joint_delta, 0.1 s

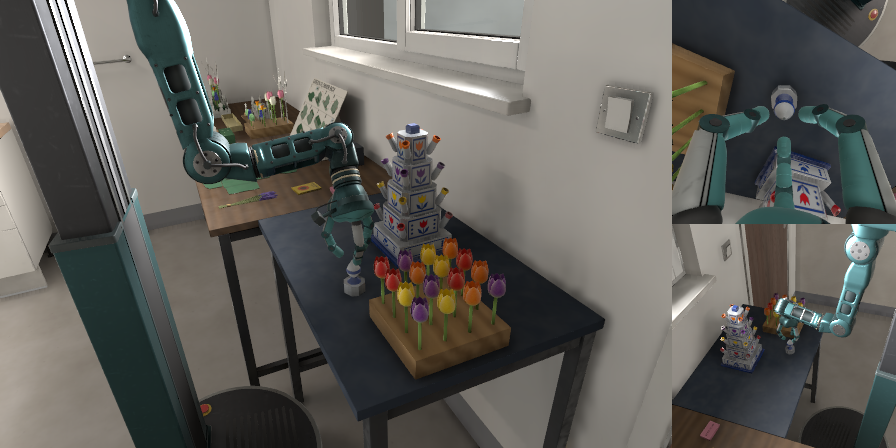R joints 0 -1 97 -40 -94 -96, 379 -70 103, 0 0 -100, -4 100 0, 42, tips 0 -29 153, 25 14 152, -25 15 153. Torso joints 845. Base. Camera 186 -881 608, 17 87 -46, 97 -23 -7

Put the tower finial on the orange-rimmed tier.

R500500500500501499501t500500500i500501499m500500500 B500500500
